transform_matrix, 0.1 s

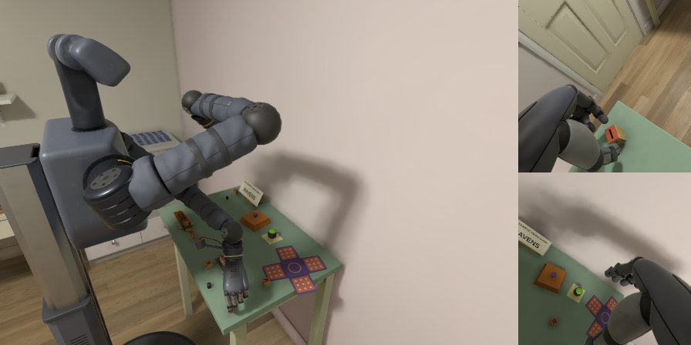R 438 56 417, 0 0 -100, 100 0 0, 96, tips 15 -12 123, 21 106 124, 4 106 125, -13 107 122, -28 104 102. L 301 -227 39, 0 0 -100, 42 91 0, 19, tips 15 -23 124, 15 -71 125, 7 -43 74, -10 -40 66, -21 -39 60. Base. Camera 42 -777 795, 49 75 -44, 84 -54 2
right matrix: 0.000 1.000 0.000 0.438 1.000 0.000 0.000 0.056 0.000 0.000 -1.000 0.417; gripper: 0.096; thumb: 0.015 -0.012 0.123; index: 0.021 0.106 0.124; middle: 0.004 0.106 0.125; ring: -0.013 0.107 0.122; little: -0.028 0.104 0.102
left matrix: -0.906 0.424 0.000 0.301 0.424 0.906 0.000 -0.227 0.000 0.000 -1.000 0.039; gripper: 0.019; thumb: 0.015 -0.023 0.124; index: 0.015 -0.071 0.125; middle: 0.007 -0.043 0.074; ring: -0.010 -0.040 0.066; little: -0.021 -0.039 0.060
base: 0.000 0.000 0.000

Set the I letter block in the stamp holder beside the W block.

right matrix: 0.000 1.000 0.000 0.438 1.000 0.000 0.000 0.057 0.000 0.000 -1.000 0.417
left matrix: -0.906 0.423 0.000 0.301 0.423 0.906 -0.001 -0.228 -0.001 -0.001 -1.000 0.029; gripper: 0.007; thumb: 0.015 -0.034 0.124; index: 0.015 -0.060 0.125; little: -0.021 -0.040 0.059
